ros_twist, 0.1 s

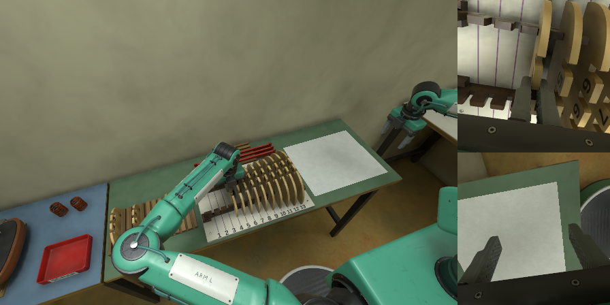R 493 -411 980, 0 0 -100, -100 1 0, 82. L 551 284 895, -1 0 -100, -1 -100 0, 8. Base. Camera 106 392 1646, 63 -17 -76, -31 -95 -5

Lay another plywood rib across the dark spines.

right_twist: {linear: {x: 0.000, y: 0.000, z: 0.000}, angular: {x: 0.00, y: 0.00, z: 0.00}}
right_gripper: {position: 0.082}
left_twist: {linear: {x: 0.000, y: 0.000, z: 0.000}, angular: {x: 0.00, y: 0.00, z: 0.00}}
left_gripper: {position: 0.023}
cmd_vel: {linear: {x: 0.000, y: 0.000}, angular: {z: 0.00}}
